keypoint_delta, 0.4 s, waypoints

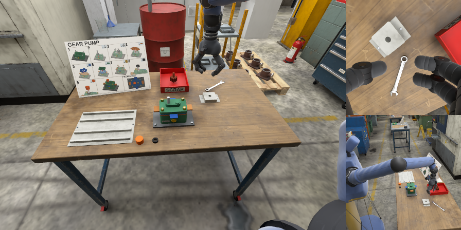R 184 449 772, 5 100 -5, -78 7 62, 41, tips 0 -38 163, 15 26 160, -15 26 160. Base. Head -12 45. Camera 587, 0 71 71, 100 0 0

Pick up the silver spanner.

R584564558472504514508496509t500514495i500496500m500496500
